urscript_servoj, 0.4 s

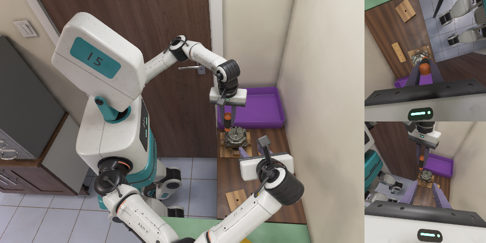R joints 90 50 -57 76 -54 94 -52, 505 -183 323, -1 77 -63, 100 0 0, 50. L joints 114 11 -93 75 -68 98 -44, 473 23 236, -1 1 -100, -94 33 1, 29. Torso joints 280. Base. Camera 347 -581 970, -6 66 -75, 99 -8 -15
servoj([1.5649, 0.8717, -0.9992, 1.3283, -0.9342, 1.6422, -0.9018]) # right
rq_move(156) # right
servoj([1.9859, 0.1958, -1.6224, 1.3135, -1.1797, 1.7106, -0.7721]) # left
rq_move(198) # left
set_torso([0.280])
set_base([0.000, 0.000, 0.0000])

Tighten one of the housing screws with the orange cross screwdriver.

servoj([1.5658, 0.8715, -0.9991, 1.3269, -0.9332, 1.6437, -0.9009]) # right
servoj([2.0663, 0.1975, -1.7309, 1.3384, -1.0889, 1.6372, 0.1121]) # left
rq_move(255) # left
set_base([0.000, 0.000, 0.0001])
